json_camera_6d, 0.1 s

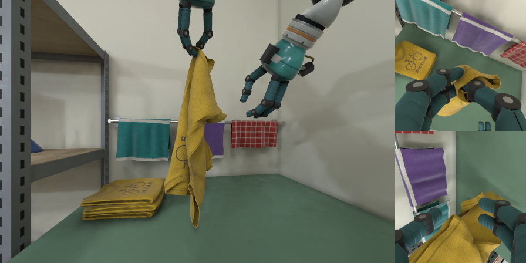R 140 -72 356, -32 66 68, 16 75 -64, 46, tips 0 -32 146, 12 31 147, -12 31 147. L -9 -227 372, -9 77 64, 90 -22 39, 0, tips 0 8 146, 12 -4 148, -12 -3 147. Base. Head -8 0. Camera 1112, 0 -100 0
{"right": {"position": [0.140, -0.072, 0.356], "rotation": [0.935, 0.092, 0.343, 0.163, 0.748, -0.644], "gripper": 0.046, "thumb": [0.000, -0.032, 0.146], "index": [0.012, 0.031, 0.147], "middle": [-0.012, 0.031, 0.147]}, "left": {"position": [-0.009, -0.227, 0.372], "rotation": [-0.436, -0.603, 0.668, 0.896, -0.219, 0.387], "gripper": 0.000, "thumb": [0.000, 0.008, 0.146], "index": [0.012, -0.004, 0.148], "middle": [-0.012, -0.003, 0.147]}, "base": [0.000, 0.000, 0.000], "head": [-0.141, 0.000]}

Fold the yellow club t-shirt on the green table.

{"right": {"position": [0.139, -0.080, 0.365], "rotation": [0.932, 0.176, 0.318, 0.126, 0.663, -0.738], "gripper": 0.047, "thumb": [0.000, -0.033, 0.145], "index": [0.012, 0.031, 0.147], "middle": [-0.012, 0.031, 0.146]}, "left": {"position": [-0.009, -0.228, 0.372], "rotation": [-0.436, -0.603, 0.668, 0.896, -0.219, 0.386], "gripper": 0.000, "thumb": [0.000, -0.017, 0.132], "index": [0.012, 0.017, 0.137], "middle": [-0.012, 0.016, 0.137]}, "base": [0.000, 0.000, 0.000], "head": [-0.139, 0.000]}
